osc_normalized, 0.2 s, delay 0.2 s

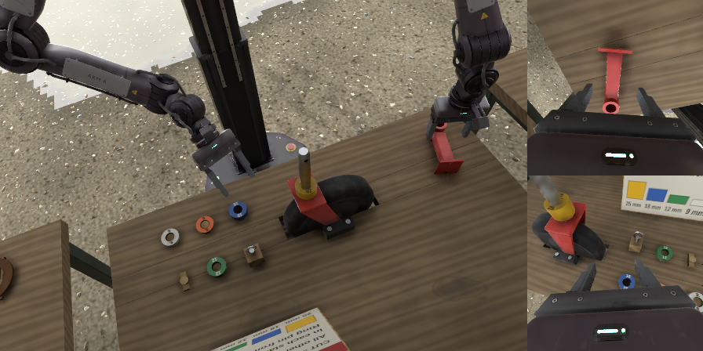R 379 -121 872, 70 21 -68, 28 -96 0, 70. L 457 437 815, 0 0 -100, -39 -92 0, 80. Base. Camera 858 -140 1614, -53 10 -84, 38 92 -13

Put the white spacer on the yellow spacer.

[-0.030, -0.256, -0.095, 0.000, 0.000, 0.000, -0.27, 0.000, -0.002, 0.001, 0.000, 0.000, 0.000, -0.45, 0.000, 0.000, 0.000]
